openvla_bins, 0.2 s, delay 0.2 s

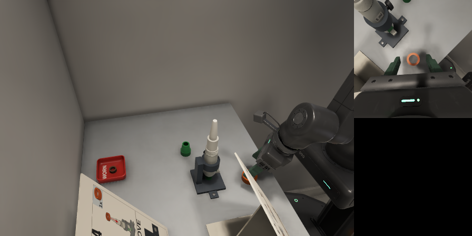R 216 133 753, -36 55 75, 51 -56 65, 70. Camera 652, 0 -76 -65

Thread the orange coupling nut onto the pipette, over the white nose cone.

128 131 131 128 128 128 162
